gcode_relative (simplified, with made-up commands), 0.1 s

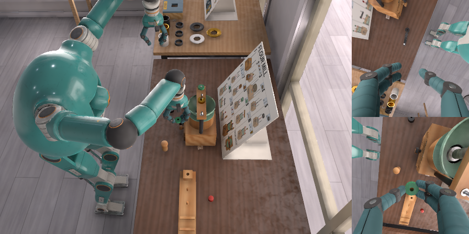R 495 -99 216, 1 0 -100, 96 27 1, 18, tips 0 -17 144, 12 19 146, -12 17 146. L 387 245 349, -1 0 -100, -96 -29 1, 36, tips 0 26 145, 12 -26 147, -12 -26 146. Base. Camera 549 -874 1221, -5 62 -79, 100 3 -3

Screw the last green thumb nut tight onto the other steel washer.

T1 G91 G1 X5.3 Y4.4 Z13.5 A0.0 B0.0 C0.0 S2.3
T2 G91 G1 X0.0 Y0.0 Z0.0 A0.0 B0.0 C0.0 S35.7
